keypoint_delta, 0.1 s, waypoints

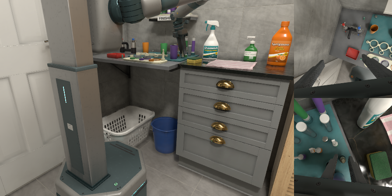R 267 168 1420, 25 96 11, 41 0 -91, 36. L -228 -241 1575, -21 95 24, 95 25 -16, 128. Base. Camera 1093, 0 35 94, 100 1 0

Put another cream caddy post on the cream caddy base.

R500499500510500477489500522 L500500500 B501499500
